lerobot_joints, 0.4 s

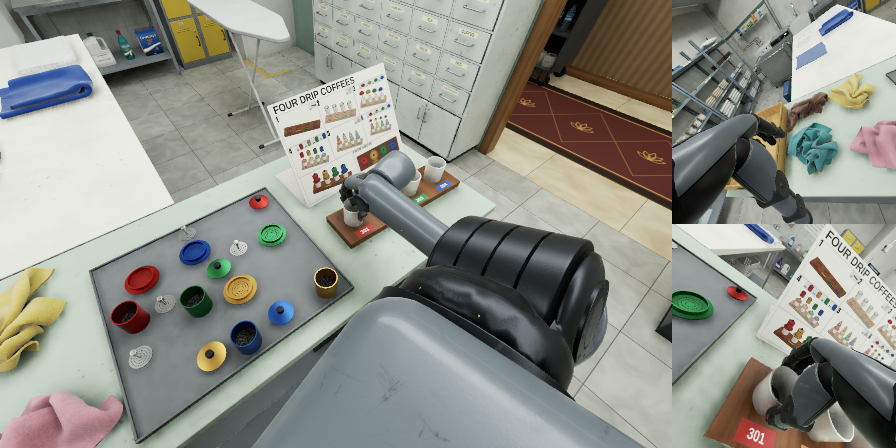R joints -27 33 18 118 27 -62 20, 392 -518 70, 0 0 -100, 92 -40 0, 50, tips 17 14 124, 27 81 125, 6 80 125, -14 43 56. L joints -13 64 41 131 67 -94 28, 429 465 364, 0 0 -100, -98 -19 0, 96, tips 17 13 122, 29 -106 123, 6 -107 125, -18 -107 121. Torso joints 769. Base. Head -52 50. Camera 98 -60 659, 39 -50 -77, -79 -62 0
{"right_j1.pos": -27.2, "right_j2.pos": 32.8, "right_j3.pos": 17.6, "right_j4.pos": 118.5, "right_j5.pos": 26.9, "right_j6.pos": -62.1, "right_j7.pos": 20.3, "right_grip.pos": 52, "right_thumb_x.pos": 17.0, "right_thumb_y.pos": 14.1, "right_thumb_z.pos": 123.9, "right_index_x.pos": 26.6, "right_index_y.pos": 80.5, "right_index_z.pos": 125.0, "right_middle_x.pos": 5.6, "right_middle_y.pos": 79.7, "right_middle_z.pos": 124.5, "right_ring_x.pos": -13.6, "right_ring_y.pos": 43.1, "right_ring_z.pos": 56.3, "left_j1.pos": -13.1, "left_j2.pos": 64.2, "left_j3.pos": 40.6, "left_j4.pos": 130.9, "left_j5.pos": 66.7, "left_j6.pos": -93.9, "left_j7.pos": 27.8, "left_grip.pos": 100, "left_thumb_x.pos": 16.9, "left_thumb_y.pos": 12.7, "left_thumb_z.pos": 121.9, "left_index_x.pos": 29.1, "left_index_y.pos": -106.0, "left_index_z.pos": 123.5, "left_middle_x.pos": 5.6, "left_middle_y.pos": -106.9, "left_middle_z.pos": 124.6, "left_ring_x.pos": -18.0, "left_ring_y.pos": -107.0, "left_ring_z.pos": 121.0, "t1.pos": 769.1, "forward.pos": 0.0, "left.pos": 0.0, "turn_left.pos": 0.0, "pan.pos": -51.9, "tilt.pos": 50.5}

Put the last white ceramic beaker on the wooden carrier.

{"right_j1.pos": -27.2, "right_j2.pos": 32.8, "right_j3.pos": 17.7, "right_j4.pos": 118.5, "right_j5.pos": 26.9, "right_j6.pos": -62.2, "right_j7.pos": 20.3, "right_grip.pos": 53, "right_thumb_x.pos": 17.0, "right_thumb_y.pos": 12.8, "right_thumb_z.pos": 123.9, "right_index_x.pos": 26.6, "right_index_y.pos": 81.6, "right_index_z.pos": 124.8, "right_middle_x.pos": 5.6, "right_middle_y.pos": 80.8, "right_middle_z.pos": 124.5, "right_ring_x.pos": -13.5, "right_ring_y.pos": 43.2, "right_ring_z.pos": 56.2, "left_j1.pos": -13.1, "left_j2.pos": 64.2, "left_j3.pos": 40.6, "left_j4.pos": 130.9, "left_j5.pos": 66.7, "left_j6.pos": -93.9, "left_j7.pos": 27.7, "left_grip.pos": 100, "left_thumb_x.pos": 16.9, "left_thumb_y.pos": 12.7, "left_thumb_z.pos": 121.9, "left_index_x.pos": 29.1, "left_index_y.pos": -106.0, "left_index_z.pos": 123.5, "left_middle_x.pos": 5.6, "left_middle_y.pos": -106.9, "left_middle_z.pos": 124.6, "left_ring_x.pos": -18.0, "left_ring_y.pos": -107.0, "left_ring_z.pos": 121.0, "t1.pos": 769.1, "forward.pos": 0.0, "left.pos": 0.0, "turn_left.pos": 0.0, "pan.pos": -51.9, "tilt.pos": 50.5}
